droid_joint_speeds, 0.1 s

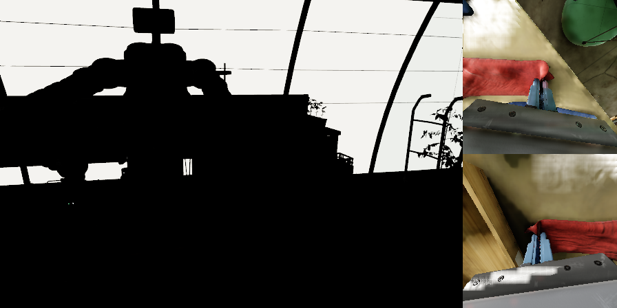R joints 63 43 -79 88 70 -81 -45, 834 -267 815, 0 0 -100, -100 0 0, 4. L joints 52 21 -82 111 55 -96 120, 560 -99 814, -1 0 -100, -56 83 0, 4. Torso joints 754. Base. Camera 1862 -8 1282, -95 22 -23, 22 98 1

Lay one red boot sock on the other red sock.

[0.01, 0.05, 0.01, 0.11, 0.01, -0.04, 0.06, 0.94, 0.03, -0.04, 0.03, -0.02, 0.03, -0.04, 0.01, 0.94, 0.002, 0.000, 0.000, 0.00]
